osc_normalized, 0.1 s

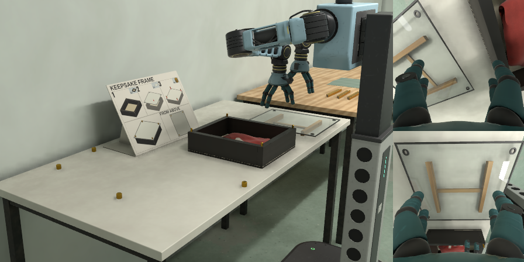R 320 -256 971, 0 9 -100, -100 0 0, 112, tips 19 -66 131, 19 66 131, -19 66 131, -19 -66 131. L 309 -21 955, 2 -3 -100, 50 87 -2, 112, tips 19 66 131, 19 -66 131, -19 -66 131, -19 66 131. Base. Camera -552 1831 1446, 55 -78 -30, -82 -57 0

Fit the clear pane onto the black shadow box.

[-0.001, -0.062, -0.023, 0.000, 0.000, 0.000, -1.00, 0.000, 0.000, 0.000, 0.000, 0.000, 0.000, 0.000, 0.000, 0.000, 0.000, 0.000, 0.000, 0.003, 0.008, -0.013, -0.008, -0.006, -0.101, -1.00, 0.000, 0.000, 0.000, 0.000, 0.000, 0.000, 0.000, 0.000, 0.000, 0.000, 0.000, 0.000, 0.000, 0.000, 0.000]
